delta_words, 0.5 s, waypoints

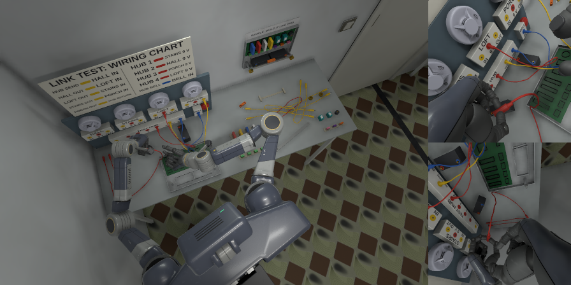R -252 1133 398, -87 0 49, -13 97 -22, 15, tips 15 25 125, 15 68 126, 6 43 74, -10 40 66, -21 39 59. L -370 1225 433, -2 99 -16, -14 -16 -98, 0, tips 18 -35 106, 19 -56 108, 6 -45 63, -10 -43 56, -22 -41 51. Base. Camera 1474, -3 93 36, 100 3 0

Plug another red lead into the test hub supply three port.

R left 11 near 22 tipaway 0 close 1t500500500i500501500m500500500r500500500l500500500 L right 29 up 44 away 47 tipnear 1 cw 21 tipright 2 open 1t502488493i503512493m500500500r500501500l501501501 B500500500
